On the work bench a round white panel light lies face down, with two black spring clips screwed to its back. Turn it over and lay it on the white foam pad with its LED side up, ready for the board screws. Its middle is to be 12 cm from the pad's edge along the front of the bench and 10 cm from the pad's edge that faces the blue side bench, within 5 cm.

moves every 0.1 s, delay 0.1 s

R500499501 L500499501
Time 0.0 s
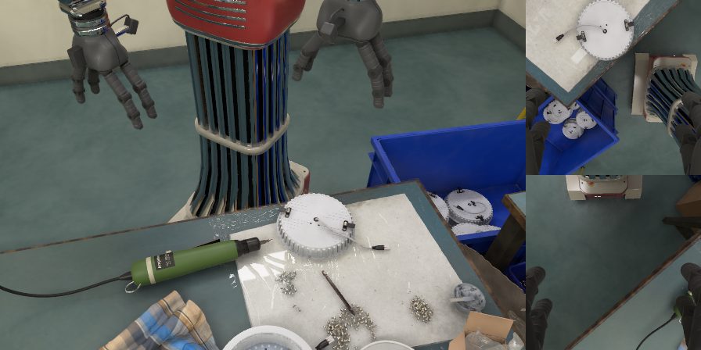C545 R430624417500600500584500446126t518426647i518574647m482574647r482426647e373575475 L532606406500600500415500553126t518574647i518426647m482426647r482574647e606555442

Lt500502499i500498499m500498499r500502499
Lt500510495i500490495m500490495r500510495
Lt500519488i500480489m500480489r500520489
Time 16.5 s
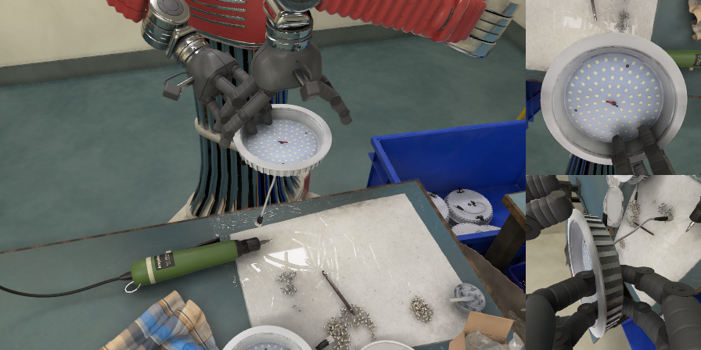C545 R496617391565549441464587533003t518490645i518510646m482510646r482491646e398549466 L507610380498600503405499470126t518595632i518405633m482405633r482595634e579578409

L500511501t500493505i500505503m500505503r500496503
L500507501t500494504i500505504m500505504r500496503
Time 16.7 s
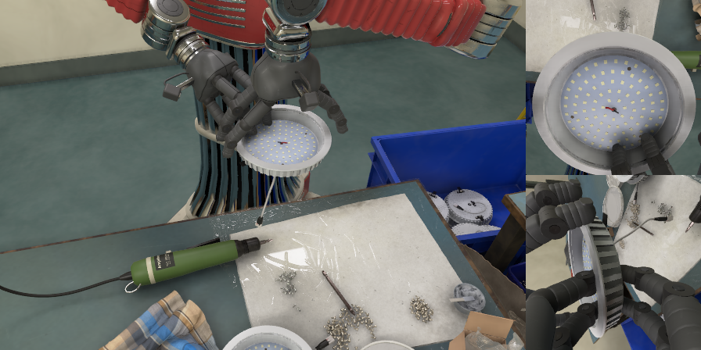C545 R496617391565549441464587533003t518490645i518510646m482510646r482491646e398549466 L507614380498600503405499469126t518591636i518408635m482408635r482592635e580579410

L500503501t500495504i500505504m500505504
Lt500496503i500505504m500505504r500495504
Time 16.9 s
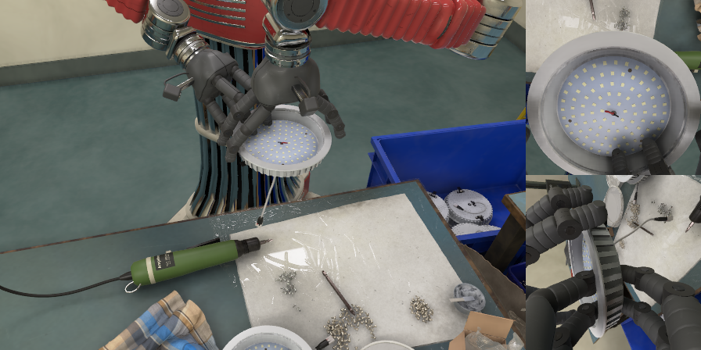C545 R496617391565549441464587533003t518490645i518510646m482510646r482491646e398549466 L507615380498600503405499469126t518587638i518411637m482411637r482590637e580580410

Lt500496503i500506504m500506504r500494504
Lt500495503i500506504m500506504r500494504
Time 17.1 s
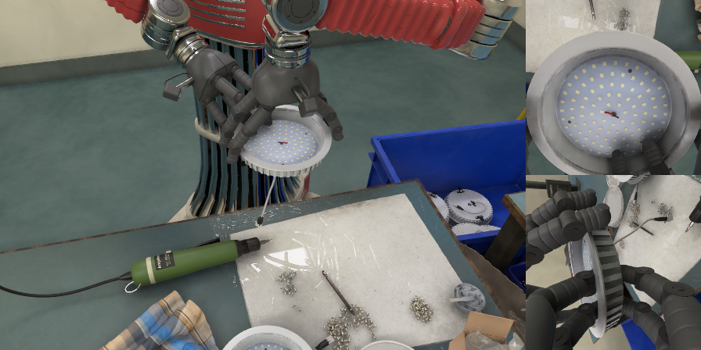C545 R496617391565549441464587533003t518490645i518510646m482510646r482491646e398549466 L507616380498600503405499469126t518585640i518414639m482414639r482587639e580580410

Lt500500499i500506504m500501501r500493505
Lt500496501i500507503m500508503r500492503
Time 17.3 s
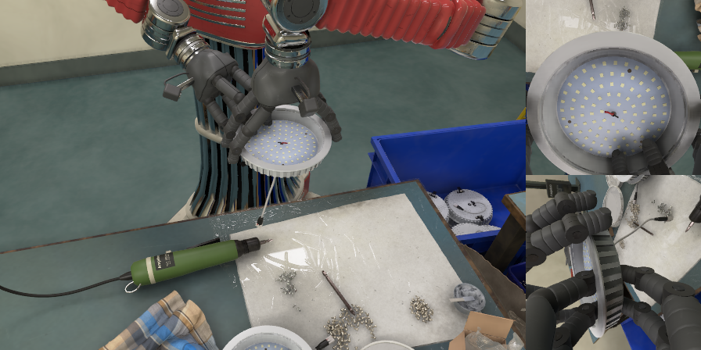C545 R496617391565549441464587533003t518490645i518510646m482510646r482491646e398549466 L507616380498600503405498470126t518584641i518416641m482415640r482585640e580580410

Lt500487505i500521507m500522508r500479508
Lt500478508i500534509m500535510r500465510
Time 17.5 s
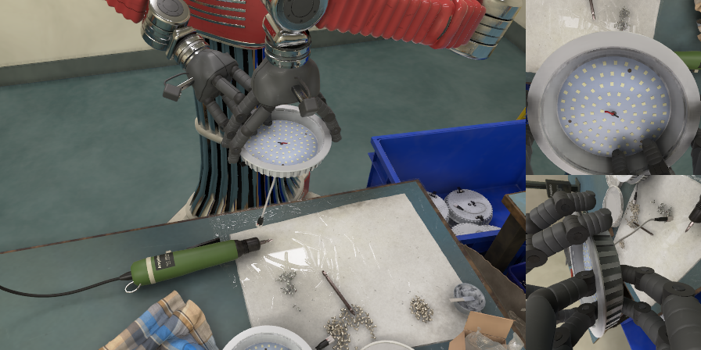C545 R496617391564549441464587533003t518490645i518510646m482510646r482491646e398549466 L507615380498600503405498470126t518583641i518417641m482416641r482584641e580580410

Lt500476508i500537509m500538510r500462510
hold
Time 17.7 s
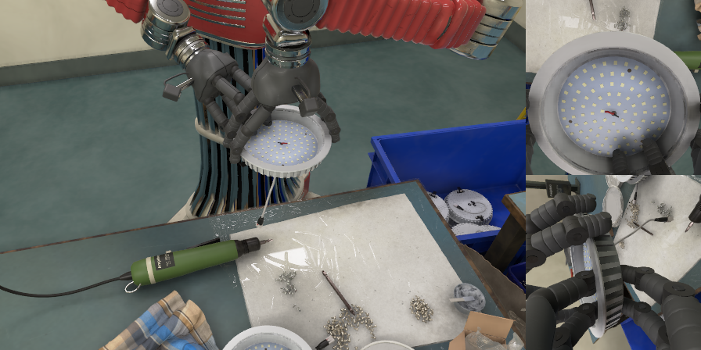C545 R496617391565549441464587533003t518490645i518510646m482509646r482492646e398549466 L507615380498600503405498470126t519581642i518419642m482418641r482582641e580580410

R501498501499500500500
L500499501500500500500
Rt500511495i500475487m500475486r500524487
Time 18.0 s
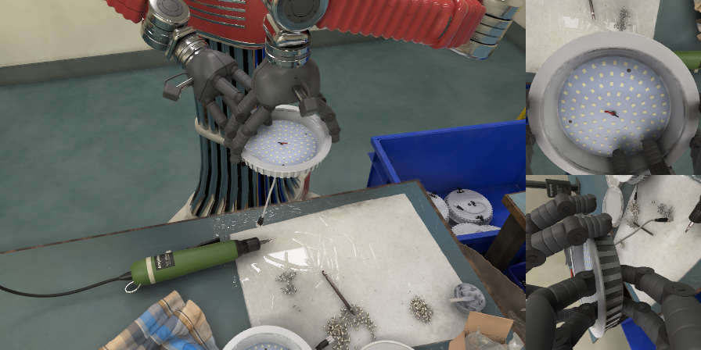C545 R496617391565549441464587533003t518490645i518510646m482509646r482491646e398549466 L507615380497600503405498470126t519581642i518420642m482418641r482581642e580580410

R500497501t500504498i500491496m500491496r500509496
R500496501t500499500i500500501m500500501r500499500
Ri500501500m500501500
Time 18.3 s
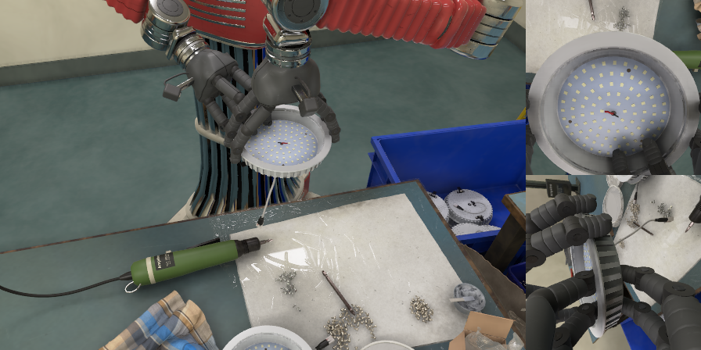C545 R496617391565549441464587533004t518489645i518510646m482510646r482491646e398549466 L507615380497600503405498470126t519581642i518420642m482418641r482581642e581580410

R500497501r500499500
R500497501t500499500i500499499m500500499r500499500
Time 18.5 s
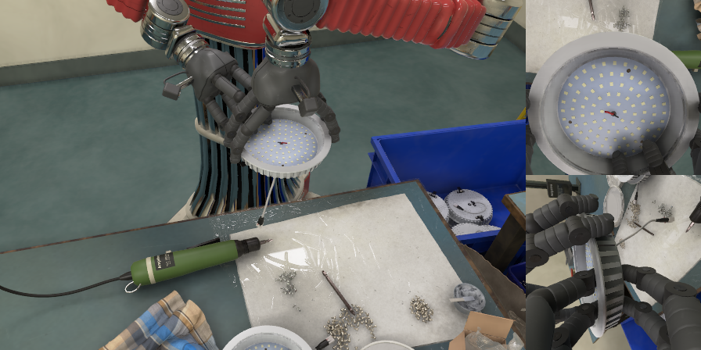C545 R496616391565549441464587533008t518488646i518512647m482512647r482491646e398549466 L507615380497600503405498470126t519581642i518420642m482418641r482581642e580580410

R500496501t500497500i500501499m500502499r500497500
R499495502t500492500i500506499m500507499r500491500
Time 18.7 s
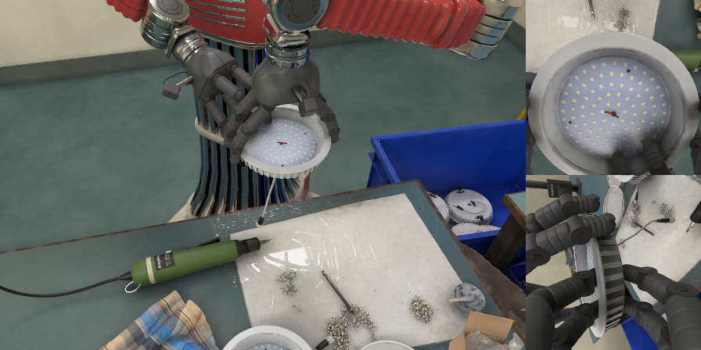C545 R496616391565548441464587533009t518488646i518513647m482513647r482490646e397549466 L507615381497600503405498470126t519581642i518420642m482418641r482581642e580580410

R497494504t500489501i500511499m500512499r500488501
R493492507t500487501i500514499m500516499r500486501
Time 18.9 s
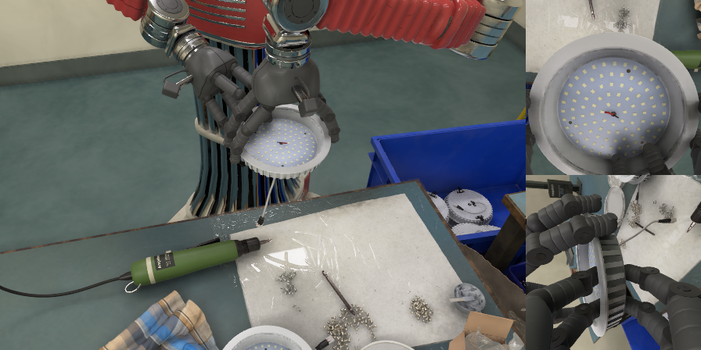C545 R496615391565548441464588533015t518485646i518516647m482515647r482488646e397548466 L507615381497600503405498470126t519581642i518420642m482418641r482581642e580580410

R489490511t500488501i500517499m500518499r500487501 L502499500
R484488516t500488500i500514499m500512500r500487500 L511502499499504500500
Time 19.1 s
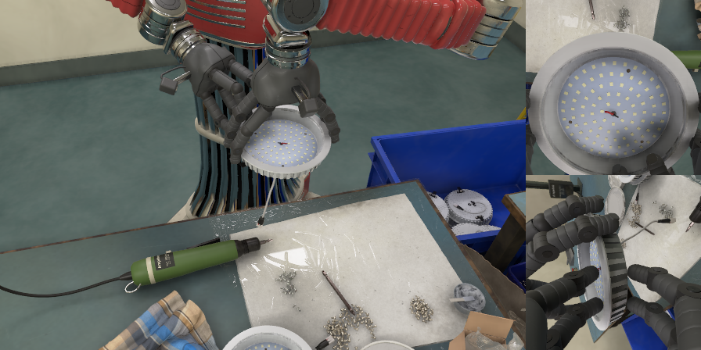C545 R495614392565548441464588533030t518477646i518524646m482524646r482479646e396547467 L507616380497600503405498470126t519581642i518420642m482418641r482581642e580580410

R479487520t500488500i500510500m500509501r500487500 L521507497499508500500
R478487522t500488500i500508501m500507501r500488500 L530512495499513500500
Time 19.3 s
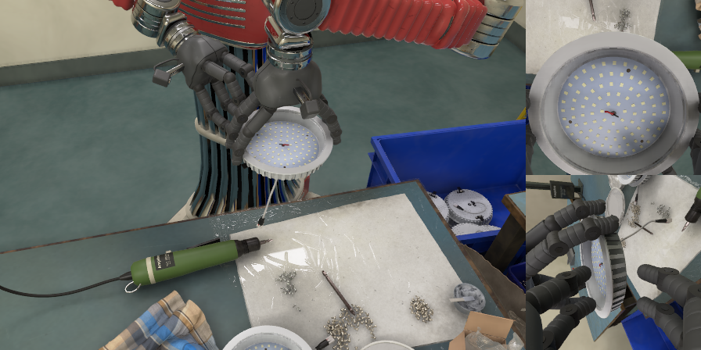C545 R491612395565548441464588533048t518470647i518533646m482534646r482472647e392545469 L508616380498600502404498472126t519581642i518420642m482418641r482581642e582579411

R477488522t500489500i500508501m500509501r500488500 L535517493499517500500
R480490519t500489500i500510500m500510500r500488500 L536520492499518500500
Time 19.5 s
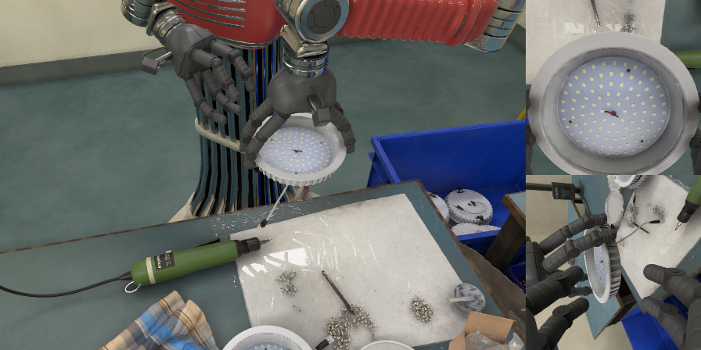C545 R486609400564548441464588533060t518462647i518538646m482537647r482464647e386542473 L515619379498600502402498481126t519581642i518420642m482418641r482581642e587578415

R484493515t500493500i500507500 L536523492498519500500
R492497509t500497500 L534524493498519500500t498477507i501535509m501537510r501465509
